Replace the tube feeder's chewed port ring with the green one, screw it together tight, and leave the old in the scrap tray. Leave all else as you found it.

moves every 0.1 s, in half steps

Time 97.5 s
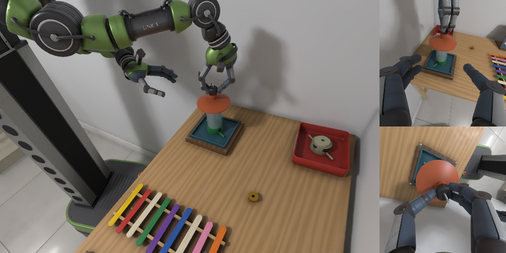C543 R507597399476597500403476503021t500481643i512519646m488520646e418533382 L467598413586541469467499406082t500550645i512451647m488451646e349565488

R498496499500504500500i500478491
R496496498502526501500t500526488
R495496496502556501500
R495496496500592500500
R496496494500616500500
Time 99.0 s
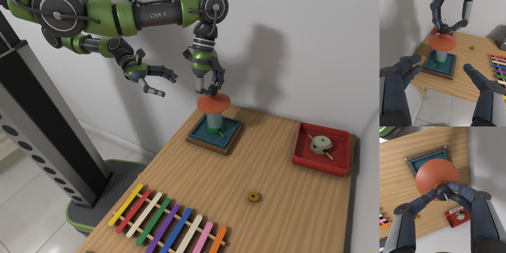C543 R506597399518597515572477565021t500482643i512518646m488520646e425523384 L467598413586541469467499406082t500550645i512451647m488451646e349565488

R494496504500642500500
R494498504502640501500
R496498505502640501500
R497498503503642499500
R498496504501642498500
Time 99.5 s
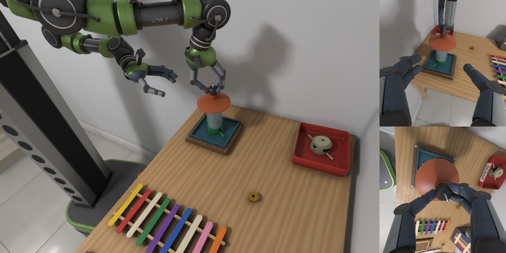C543 R506597399523597493593476473021t500482643i512518646m488520646e426522383 L467598413586541469467499406082t500550645i512451647m488451646e349565488

R499498502501642498500
R501498503501642498500
R502498501503642499500
R504498502503642499500
R504498500501642498500
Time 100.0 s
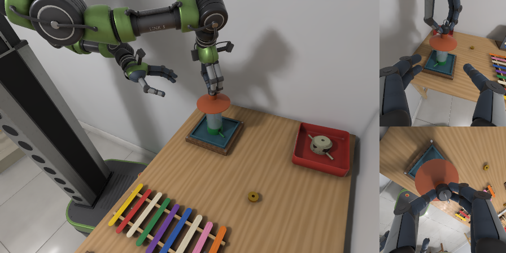C543 R506597399505597476525476406021t500482643i512518646m488520646e423527382 L467598413586541469467499406082t500550645i512451647m488451646e349565488

R504496500501642498500
R503496499499642497500
R503498497499642497500
R503498497499638497500
R502498496501626498500
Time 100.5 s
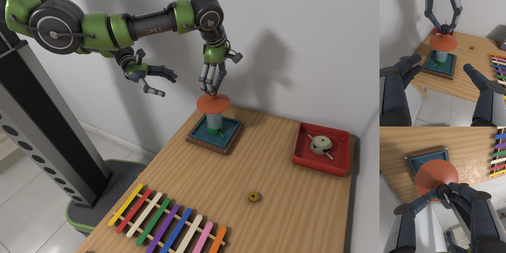C543 R507597399482597483433475430021t500482643i512518646m488520646e420531381 L467598413586541469467499406082t500550645i512451647m488451646e349565488

R501496498499608497500
R499496497499572497500
hold
hold
hold
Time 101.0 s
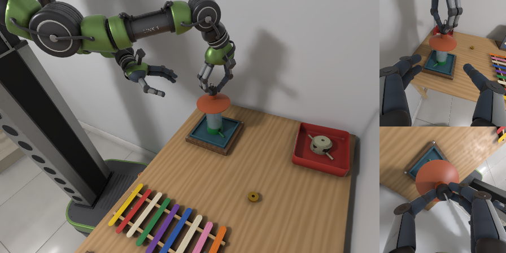C543 R507597399478597491411476462021t500482643i512518646m488520646e418533382 L467598413586541469467499406082t500550645i512451647m488451646e349565488

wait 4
R496494500
hold
hold
hold
R496494498500488500500t500519492i500483494m500482493
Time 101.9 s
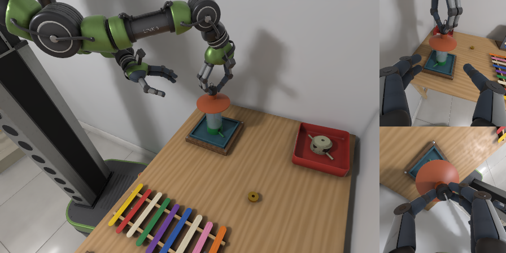C543 R507597399478597490411476461021t500482643i512518646m488520646e418534382 L467598413586541469467499406082t500550645i512451647m488451646e349565488

R496494498500474500500t500507498i500494498m500494498
R496494500500448500500t500499500i500501500m500501500
R495496502500424500500t500498500i500502500m500502500
R495496502500394500500t500498500i500503500m500503500
R493496501500372500500t500497500i500504500m500504500
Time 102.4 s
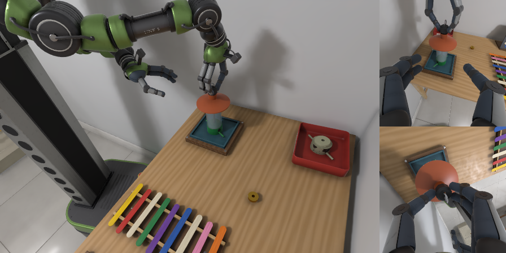C543 R507597399484597482433476430027t500478644i512521646m488522646e419533381 L467598413586541469467499406082t500550645i512451647m488451646e349565488

R490498503502358501500t500493500i500507500m500506500
R490500503502352501500t500492501i500507500
R491498501502350501500
R492498499502348501500t500497501
R493498497502348501500
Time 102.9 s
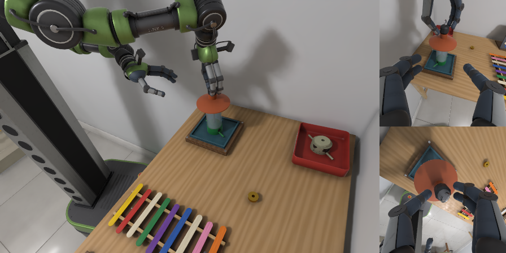C543 R506597399510597478539476411042t500469645i512528646m488528646e422528381 L467598413586541469467499406082t500550645i512451647m488451646e349565488

R493498497502350501500
R493498497500350500500
R493498497500350500500
R493496495499350502500
R494498493499350502500
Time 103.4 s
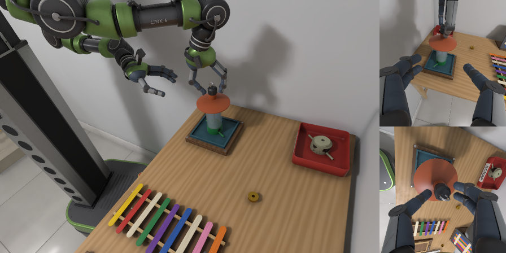C543 R506597399524597498597476493042t500470645i512529646m488528646e425523383 L467598413586541469467499406082t500550645i512451647m488451646e349565488

R496496494499350502500
R498498495499348502500
R500498496500348500500
R500498496500348500500
R500498496500350500500
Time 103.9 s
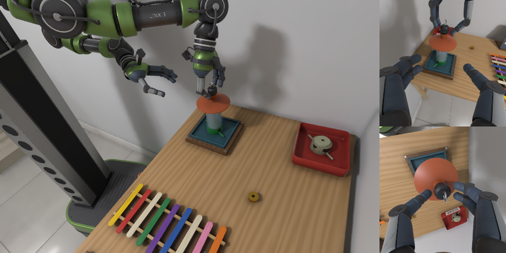C543 R506597398512597521550475583042t500470645i512529646m488528646e424524384 L467598413586541469467499406082t500550645i512451647m488451646e349565488

R500496496498350499500
R499498497498350499500
R500498500498350499500
R502500501498350499500
R502498501498348499500
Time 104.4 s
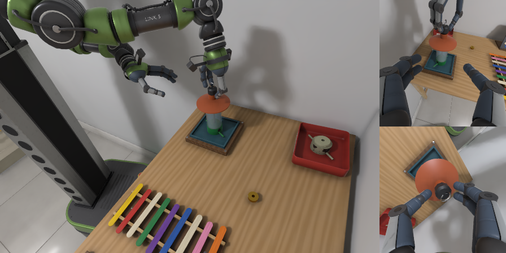C543 R506597399487597521449476583042t500470645i512529646m488528646e421529384 L467598413586541469467499406082t500550645i512451647m488451646e349565488

R501498503500348500500
R501498503501354498500
R501498503501376498500
R500498500501404498500
R498498499501442498500
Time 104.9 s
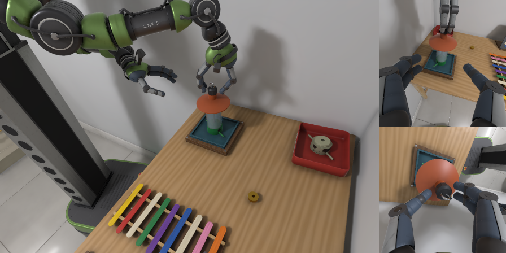C543 R507597399476597504404475515042t500470645i512529646m488528646e419533383 L467598413586541469467499406082t500550645i512451647m488451646e349565488

R499498497501472498500
hold
hold
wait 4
R496500500
hold
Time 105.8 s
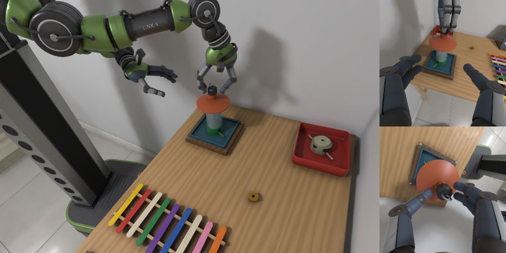C543 R507597399476597501403476503042t500470645i512529646m488528646e418533382 L467598413586541469467499406082t500550645i512451647m488451646e349565488

hold
hold
Rt500504500i500497500m500497500
Rt500511500i500489500m500489500
Rt500511500
Rt500503500i500498500m500498500
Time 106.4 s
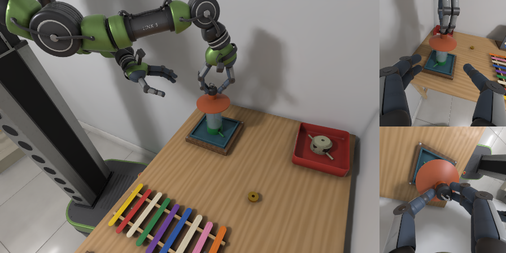C543 R507597399476597501403476503026t500478645i512521646m488522647e418533382 L467598413586541469467499406082t500550645i512451647m488451646e349565488

Rt500511496i500492497m500492497
Rt500521490i500484494m500483493
R499498497500504500500t500528486i500478492m500477491
R497496497500526500500t500526487i500480492
R497496497500556500500t500526488i500479492m500476491
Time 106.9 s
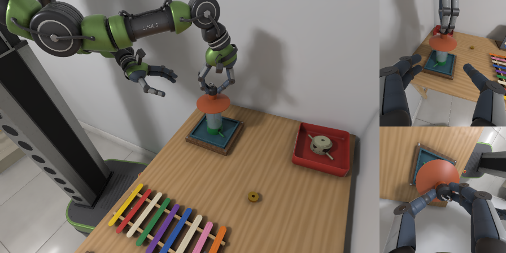C543 R507597399476597502403476507021t500481643i512519645m488521646e418533382 L467598413586541469467499406082t500550645i512451647m488451646e349565488

R495496496500592500500
R495496496500618500500
R493496495498632499500
R493496495498638499500
R493496495498640499500
